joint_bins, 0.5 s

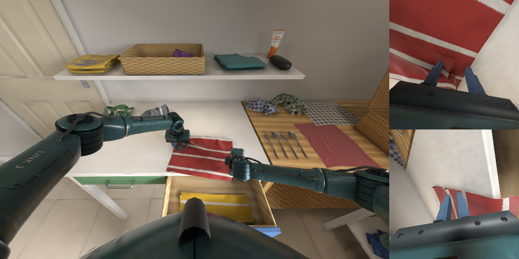R joints 51 41 -91 104 5 -70 5, 511 -184 847, 72 -12 -68, -68 10 -73, 15. L joints 76 12 -108 57 80 -57 -130, 588 76 841, 21 -3 -98, 5 100 -2, 52. Torso joints 470. Base. Head 0 43. Camera 112 0 1403, 73 0 -68, 0 -100 0

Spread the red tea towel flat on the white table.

118 135 124 145 104 122 138 60 129 128 128 130 127 128 130 72 128 128 128 128 128 128
